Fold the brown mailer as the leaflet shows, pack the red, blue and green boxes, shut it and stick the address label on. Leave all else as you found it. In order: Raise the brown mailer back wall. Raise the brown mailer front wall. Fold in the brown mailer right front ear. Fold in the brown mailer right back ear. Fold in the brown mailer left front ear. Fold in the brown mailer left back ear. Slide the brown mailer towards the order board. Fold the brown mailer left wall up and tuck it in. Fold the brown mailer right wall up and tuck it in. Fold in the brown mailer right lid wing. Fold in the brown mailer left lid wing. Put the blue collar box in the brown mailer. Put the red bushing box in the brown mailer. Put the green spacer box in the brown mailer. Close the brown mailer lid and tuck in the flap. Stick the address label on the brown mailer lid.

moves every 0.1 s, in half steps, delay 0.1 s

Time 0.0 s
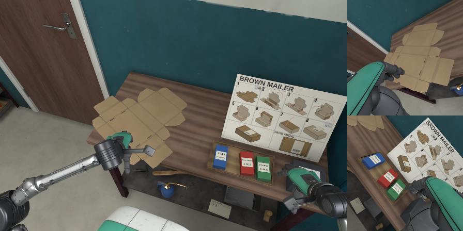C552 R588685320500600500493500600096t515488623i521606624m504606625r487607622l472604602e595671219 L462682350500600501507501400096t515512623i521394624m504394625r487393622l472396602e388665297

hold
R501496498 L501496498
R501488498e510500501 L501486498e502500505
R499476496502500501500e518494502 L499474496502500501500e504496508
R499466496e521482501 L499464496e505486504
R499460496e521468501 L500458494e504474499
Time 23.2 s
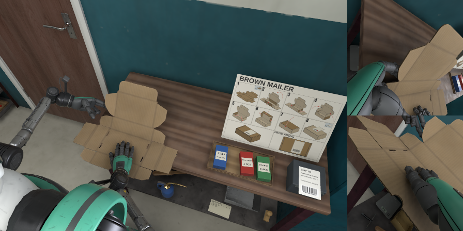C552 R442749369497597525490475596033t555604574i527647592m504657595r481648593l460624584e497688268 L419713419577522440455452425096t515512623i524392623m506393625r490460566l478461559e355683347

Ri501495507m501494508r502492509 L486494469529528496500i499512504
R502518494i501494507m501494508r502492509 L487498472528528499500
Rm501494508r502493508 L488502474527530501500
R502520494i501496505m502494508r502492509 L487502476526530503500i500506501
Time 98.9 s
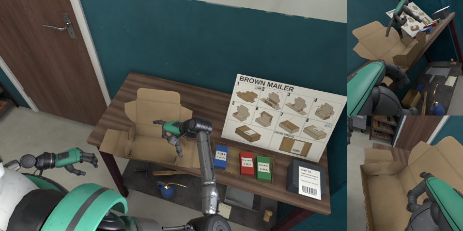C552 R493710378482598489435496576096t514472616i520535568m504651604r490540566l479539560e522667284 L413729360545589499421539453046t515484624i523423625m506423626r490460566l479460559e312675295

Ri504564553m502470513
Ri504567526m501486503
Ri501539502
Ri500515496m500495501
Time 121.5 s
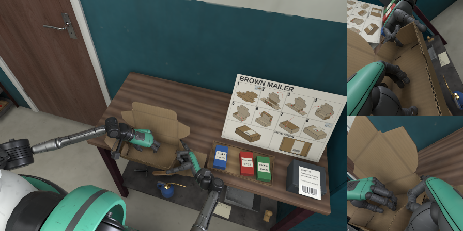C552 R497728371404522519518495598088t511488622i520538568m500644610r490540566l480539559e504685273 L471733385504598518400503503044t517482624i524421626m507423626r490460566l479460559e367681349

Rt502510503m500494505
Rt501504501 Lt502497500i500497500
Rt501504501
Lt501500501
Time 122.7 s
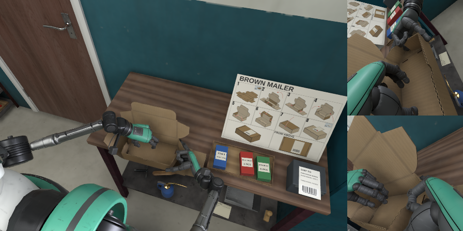C552 R497728371404522519518495598082t512493624i520538568m501644611r490540566l480539559e504685272 L469722385502598518400502502046t516483625i523421626m507423626r490460566l479460559e365680351

L438424514492514493500
L415442523489518490500
L403456529488520487500
L397470531486520485500
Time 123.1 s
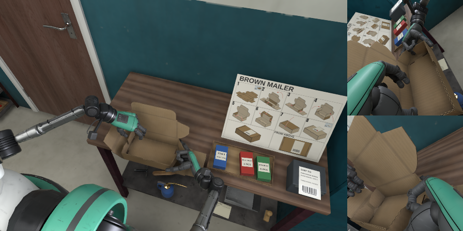C552 R497728371404522519518495598082t512493624i520538568m501644611r490540566l480539559e503685273 L456707387509599512401508511046t515484624i523422626m507423626r490460566l479460559e354677355

L395488537486518480500
L393498538485514478500
L392504540485514476500
L407510535486512474500
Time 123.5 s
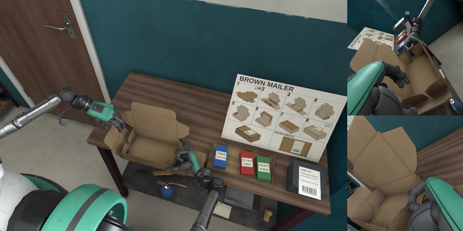C552 R497728371404522519518495598082t512493624i520538568m501644611r490540566l480539559e503685273 L435704394524597501405523521046t515484624i523422626m507423626r490460566l479460559e337674353

L435526521487510472500
L461540509487506472500
L473544505487506470500
L473544505487504470500
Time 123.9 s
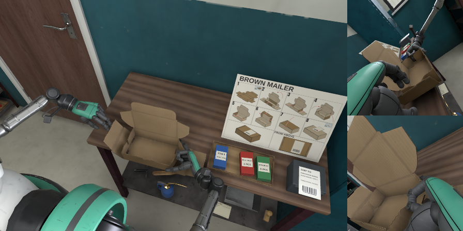C552 R497728371404522519518495598082t512494624i520538568m501644611r490540566l480539559e503685273 L424709397543590491413544524046t515484624i523422626m507423626r490460566l479460559e330675347

L473544505487504470500
L478536503490504475500
L489520502
hold
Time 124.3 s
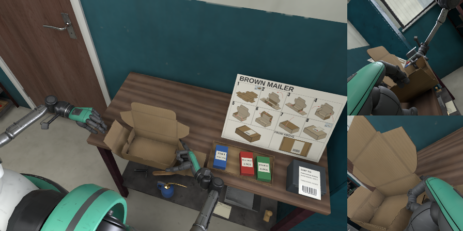C552 R497728371404522519518495598082t512494624i520538568m501644611r490540566l480539559e503685273 L419716397559579483424561522046t515484624i523422626m507423626r490460566l479460559e334680343

hold
hold
L501502503500500500500
Rt499493498m500505496
Rm500508493
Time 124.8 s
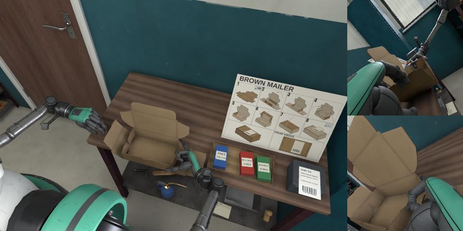C552 R497728371404522519518495598082t512493624i520538568m501644611r490540566l480539559e503685273 L419717397559579483424561523046t515484624i523422626m507423626r490460566l479460559e334680343

Rt499496499m500509491
Rt499497499m500506493
Rt500501500m500499500
Rt500503501m500495505
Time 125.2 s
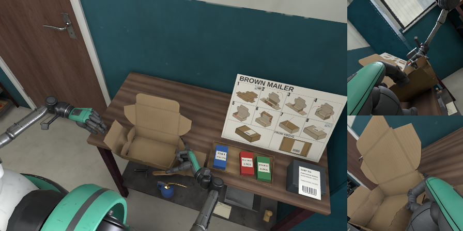C552 R496728371404522518518495598094t511486622i520538568m501654601r490540566l480539559e504685273 L419716397559579483424561523046t515484624i523422626m507423626r490460566l479460559e334680343

Rt501505501m500493507
Rm500491509
Rt502504501
Rt504504502m501492508
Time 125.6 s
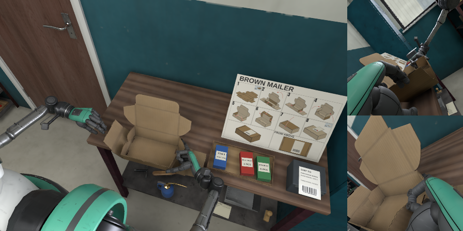C552 R497728371404522519518495598089t511489623i520538568m501649606r490540566l480539559e504685273 L419716397559579483424561523046t515484624i523422626m507423626r490460566l479460559e334680343

Rt505503502m501493507
Rt505504501
hold
hold
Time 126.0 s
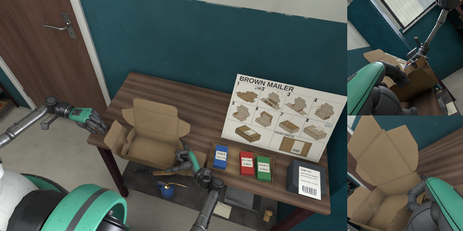C552 R497728371404522519518495598087t515490624i520538568m501647609r490540566l480539559e503685273 L419717397559579483424561523046t515484624i523422626m507423626r490460566l479460559e334680343

hold
L513506494498498495500
L526512488497498490500
L534516482496498488500
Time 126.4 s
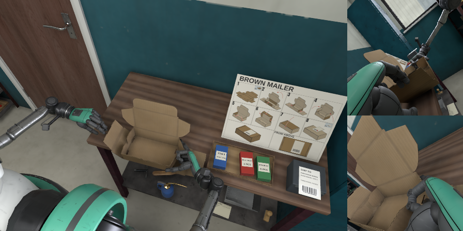C552 R497728371404522519518495598086t516491623i520538568m501647609r490540566l480539559e503685273 L421717397561577482426563521046t515484624i523422626m507423626r490460566l479460559e335680343

L536514483498498489500
L546506485497498490500
L556494486
L564486489499500497500
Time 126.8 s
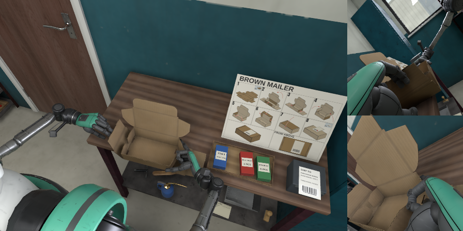C552 R497728371404522519518495598086t516491623i520538568m501647609r490540566l480539559e503685273 L429719393567572482430569519046t515484624i523422626m507423626r490460566l479460559e339684340

L564488489e525502507
L564494489501500503500m499499499e524500511
L561502490503500510500
L556510492508498520500i500500499
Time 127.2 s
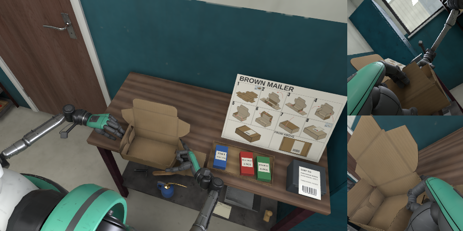C552 R497728371404522519518495598086t516491623i520538568m501647609r490540566l480539559e503684273 L441717390566573482430568520046t515484624i523423626m506423625r490460566l479460559e345684341

L546516495513494528500
L530522500519494530500m500500501
L514524503519494530500
L498522506517494525500
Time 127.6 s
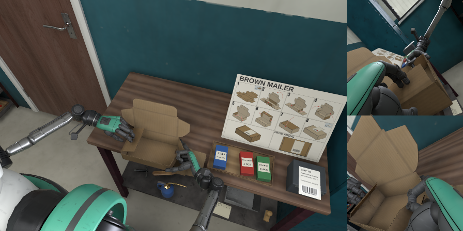C552 R497728371404522519518495598086t516491623i520538568m501647609r490540566l480539559e503685273 L449720389552585491418552524046t515484624i524423625m506422625r490460566l479460559e347683344

L490518505512494519500i500500501m500501500
L483516507507498511500m500503499
L481516506504498506500
Rt499496499m500502498 L490514503506498508500i500504500m501506499
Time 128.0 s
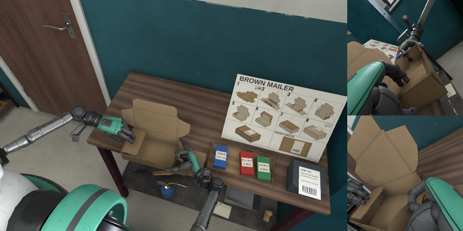C552 R497728371404522519518495598086t516491623i520538568m501647609r490540566l480539559e503685273 L447723390542591499412541525050t515484624i524419626m506419626r490460566l479460559e344682345

Rt499503501m499503496 L502514501510498514500i500506499
Rt498504502m499503496 L504510499i500507499m500507499
Rt499499500 Li499506499m500506499
Rm500499501 Li499505500
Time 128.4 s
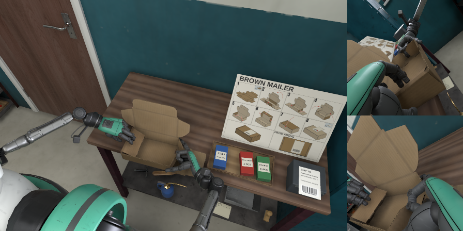C552 R496728371404522518518495598088t515491624i520538568m500650606r490540566l480539559e503684273 L447724390538593505410535526047t515484624i524421625m506422625r490460566l479460559e343682346

Rt498495497 Lm500505500
Rt497496498m501498502 Li500505500
Rt500499500
Rt502503502
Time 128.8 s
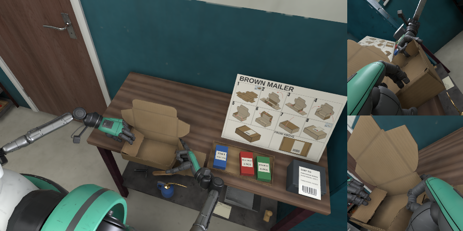C552 R496728371404522518517495598092t512486622i520538568m501648607r490540566l480539559e504684273 L447724390537593505410535526045t515484624i524423625m506423625r490460566l479460559e343682346

Rt503502501 Lm500503499
Lm500504499
L499510502506498506500t500495500i500501500m500501500
L503512499514496514500
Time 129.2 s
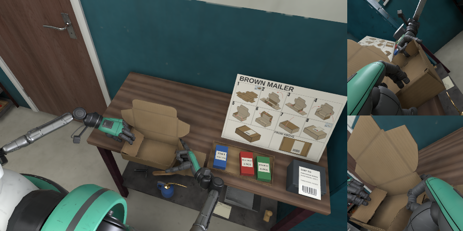C552 R496728371404522518517495598089t515488623i520538568m501648607r490540566l480539559e504684273 L447724390537593505410535526045t515484624i524423625m506424625r490460566l479460559e343682346

L505512498520496520500
L507514498524496521500t500496500i500501500
L509516499526496522500t500496500i500501500
L508516501527496520500i500501500
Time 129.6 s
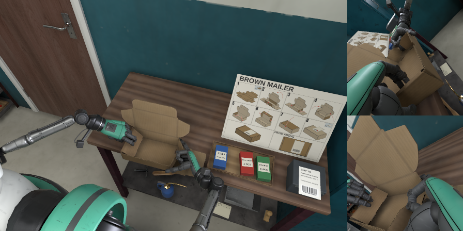C552 R496728371404522518517495598090t515488623i520538568m501648607r490540566l480539559e504684273 L448726390526594520406520527040t515478624i524422625m506424625r490460566l479460559e343681346

L508514503522498516500t500497500i500501500
L505512504515498512500t500497500
L506512502509500510500t500497500i499501500
L508512503508500507500t500497500
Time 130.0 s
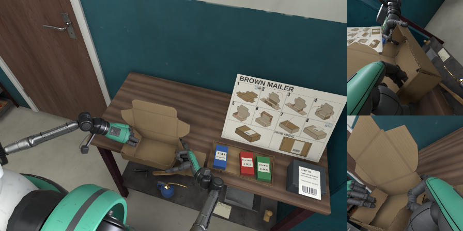C552 R496728371404522518517495598090t515488623i520538568m501648607r490540566l480539559e504684273 L450727391516593534404507527036t515474624i524421625m506424625r490460566l479460559e344681347

L507512505508500507500t500497500
L507510505508500507500t500497500i501500500
L505508504506500506500t500497500
L503508503t500497500
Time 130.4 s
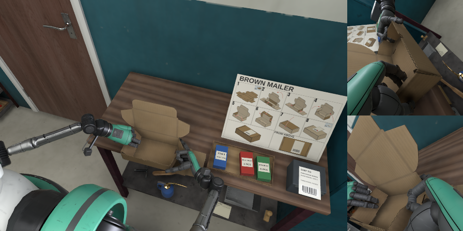C552 R496728371404522518517495598090t515488623i520538568m501648607r490540566l480539559e504684273 L451729391512591539404501528032t516470624i524421625m506424625r490460566l479460559e347682347

L501508503m500499500
L499508502t499497500i499500500
L499508502t500496498i499504499m500504499
L499508502t502483494i499511499m500510498r500500498l500500498
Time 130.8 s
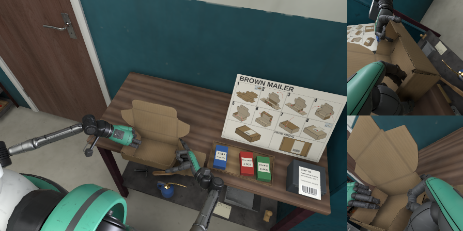C552 R496728371404522518517495598090t515488623i520538568m501648607r490540566l480539559e504684273 L451730391512591540404500527031t515468624i524420625m506424625r490460566l479460559e347682347

Rl498500500 L501508503t504473488i499516497m499516495r500500497
L502506501t504472487i499515497m499514495r500500497l501500497
L504504499t504473488i499511498m500511497r500500497
L504504499m500510497r500500497l501499498
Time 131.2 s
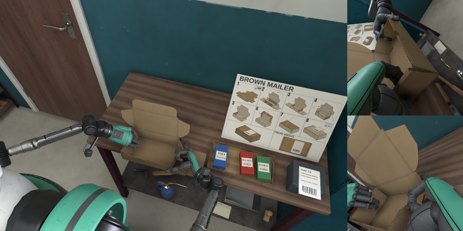C552 R496728371404523518518495598090t515488623i520538568m501648607r490540566l479539559e504684273 L450731392511591540404500527015t515462622i523431624m506433623r490460563l479460557e347682346

L503504499i499508499r500500497l500500498
L503504499r500500497l500500498
L503504499r500499497l500500498
L503504499l500499498
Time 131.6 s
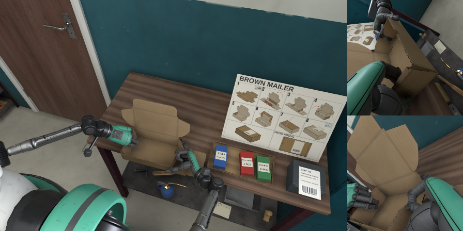C552 R496728371404522518517495598090t515488623i520538568m501648607r490540566l479539559e504684273 L450731392511591540404500527010t515460622i523433624m506435623r490460559l479460554e346682346

Lt505474488i500509498m499511497r500499498l500499498
Ll500499498
Lr500499498
Ll500499499
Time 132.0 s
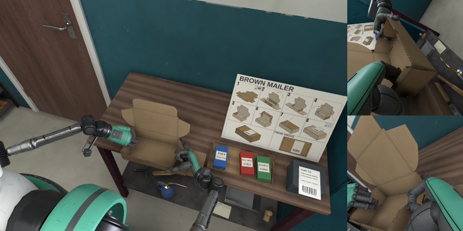C552 R496728371404522518517495598090t515488623i520538568m501648607r490540566l479539559e504684273 L449731392511591540404500527006t515458622i523436624m505437623r490458557l478459551e346682346

Lr499499499
Li499505498
hold
hold
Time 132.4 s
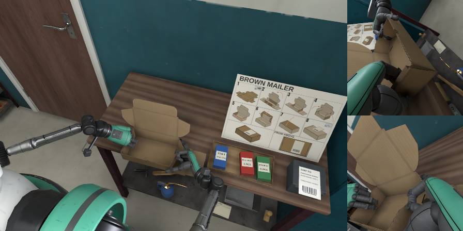C552 R496728371404522518517495598090t515488623i520538568m501648607r490540566l479539559e504684273 L449731392511591540404500527005t515458622i523437624m505438623r489457556l478458551e346682346

L507506498496500499500t504481492i499502499m500505498
L507510498494500500500t503485494i500499500m501503499
L506512500493500502500t503487495i500498500m501501499
Rm500500501 L506516500491500501500t503489496i500497501
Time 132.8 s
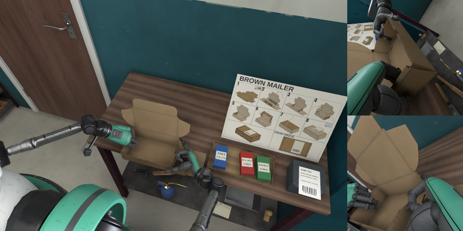C552 R496728371404522518517495598090t515488623i520538568m501648607r490540566l479539559e504684273 L449731392511592538404500527005t514458622i523437623m506438623r489456556l478458551e346682347

Rm500497503 L506518500491500501500t503490497i500499501m499500500
Rm499496504 L506522500490500503500
L504524501490500503500t503490496m500501500
Rm500497504 L504528501489500502500i500499500
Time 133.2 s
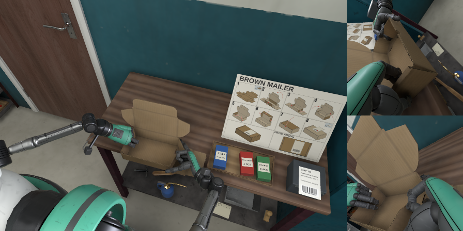C552 R496728371404522518518495598089t515488623i520538568m500647608r490540566l479539559e504684273 L450731392510593535404500527008t514460623i523435624m505438623r489456555l478458550e348681348

Lt503490496m501500500
Rm501496504 L501528503492500504500
Rm502500500 Lm500499500r500500501
Rm502505495 Lt503489497
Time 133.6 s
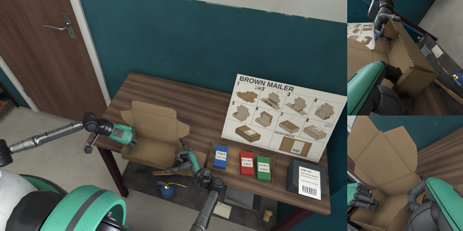C552 R496728371404522519518495598090t515488623i520538568m500648608r490540566l479539559e503684273 L450732392510594533404501528010t513461623i523434624m506438623r489457554l478458550e348681348

hold
Rm501504494
R502502505500500500500m499499500 L502502505500500500500
Rm499496504
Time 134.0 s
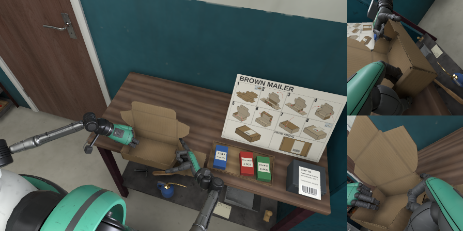C552 R496728371404522518517495598092t515488623i520538568m502653602r490540566l479539559e503684273 L450732392510594533404500528010t513462623i523434624m506437623r490457554l478458550e349681348

Rm499495505 Lt503488496i500501500m500502500
R498504499 Li500502500
hold
Rm500500501 L503506499t501489496
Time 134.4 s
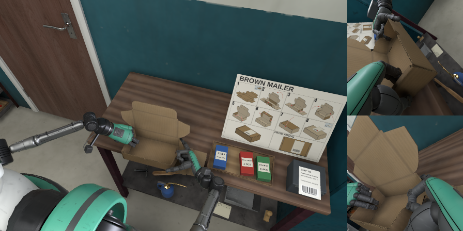C552 R497728371404523518518494598089t515488623i520538568m501648607r490540566l479539559e504684273 L450731392510594534404500528007t515459623i523436624m506438624r489456555l478458551e348681348

R493510495496500505500m500500501 L501514496494500500500m500502499
R489516490495500509500m499500500 L498526493490498503500
R487518489495500509500 L496530492490498503500t502488496
Rm499500500 Lt502488496
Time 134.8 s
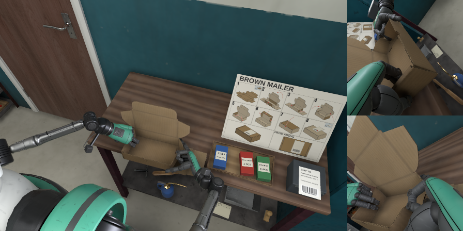C552 R496728371404521518518495598090t515488623i520538568m501649607r490540566l479539559e503684273 L450732392510594532404501527007t514460623i523436624m506439623r490456555l478458551e349681348

Rm499498502
Rm499496503
Rm500496504 L496524494497500503500
Rm500495504 L496516492497500501500
Rm500498503 L498514493497500501500
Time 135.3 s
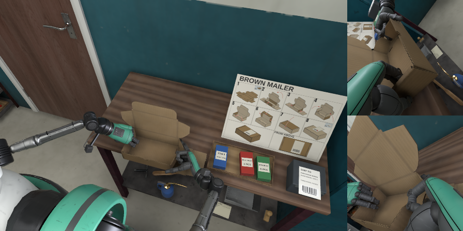C552 R496728371404522518518495598090t515488623i520538568m501648607r490540566l479539559e503685273 L450732392510594531404501527007t514460623i523436624m506439623r490456555l478458551e349681348

hold
hold
Lm500502500
hold
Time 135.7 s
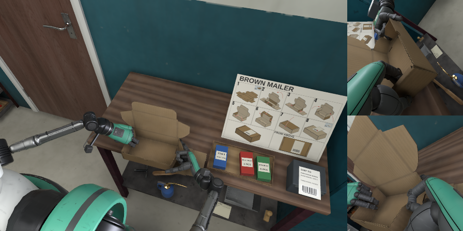C552 R496728371404522519518495598091t515488623i520538568m501650607r490540566l479539559e503685272 L450731392509594532404501527007t514460623i523436624m506438623r490456555l478458551e348681348

R491510495
R494500494
R503492491m500501498
R521490488m501502497
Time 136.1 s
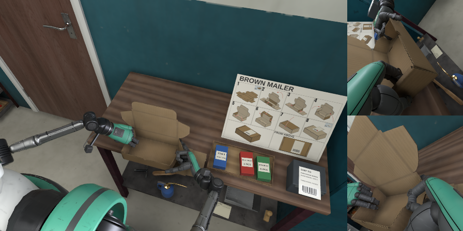C552 R496727370404522519518496598091t515488623i520538568m500650607r490540566l479539559e503685272 L450732392510594531404501527007t514460623i523436624m506439624r490456555l478458551e348681348

R532492488497500503500m502502497 L498514495
R524496494m501499501
Rm501497503
Rm502497503
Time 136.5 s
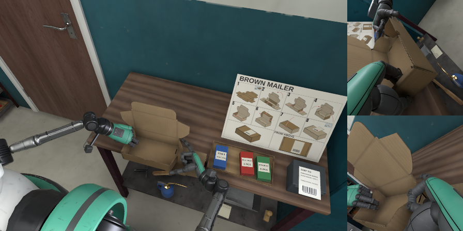C552 R500726368404520518518498598091t515488623i520538568m501650605r490540566l478539559e505683271 L450732392510594531404501527007t514459623i523436624m506439624r490456555l478458551e348681348

R500500500 L500500500500500500500
Rm502500500
Rm501500500 Li500501500m500503499
Li500502499m500505498
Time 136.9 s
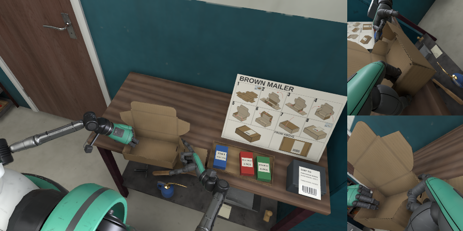C552 R501726368404520518518498598090t515488623i520538568m504648607r490540566l478539559e505683271 L450731392509594532404500527006t515458623i523436624m506438624r490456555l478458551e348681348

Lt501490497
R500500500499502497500
R499498502498508489500 L498500499
R501494503497514480500 L494500498i500502500m499505498
R499492504495518477500 L480500501500502500500t501490496
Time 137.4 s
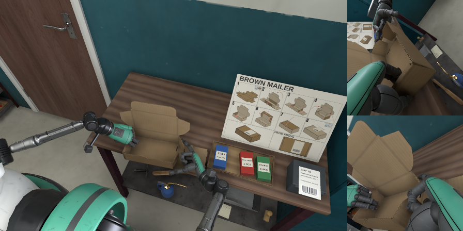C552 R501726368405523520520498598090t515488623i520538568m504648607r490540566l478539559e505683269 L450731392509594532404501527005t515458623i523436624m507438624r490456556l478458551e348681348

R497492501493520478500 L465500509
R496496501495514485500 L457500514498502499500t500495498i500501500m500504499
L456500516498504499500i500502500
L458500517
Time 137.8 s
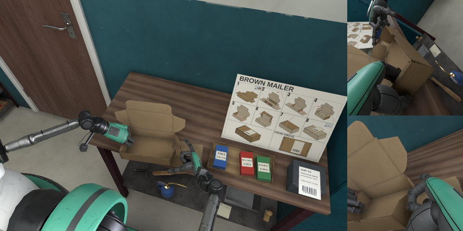C552 R501725369412537529531499595090t515488623i520538568m504648607r490540566l478539559e506682259 L444731393510594531404501528005t515457623i523435625m506438624r490456556l478458551e343680348

R500500500 L460500516500502500500
L473500510500502500500
hold
hold
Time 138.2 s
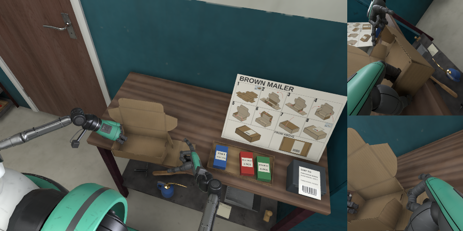C552 R501725369412538530532499595090t515488623i520538568m504648607r490540566l478539559e506682259 L437731396511594531405501530006t515458623i523436625m506438624r490457555l478458551e338678348

hold
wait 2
R498500499 L501500498
R495498496 L498498495
hold
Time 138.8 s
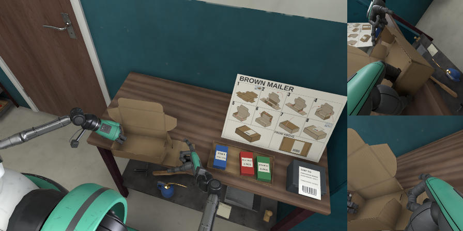C552 R500725369412538530532499595090t515488623i520538568m504648607r490540566l478539559e506682259 L436731396511595531405501530006t515458623i523436625m506438624r490457555l478458551e338678348

Lt499494498m500504498
hold
hold
Rt500510501i500501527m502457518l501500501 L500496500t499497499i500501500m500502499
Rt500516501i503527553m502448518 L501492498500498500500t500499500i500501500m500501500
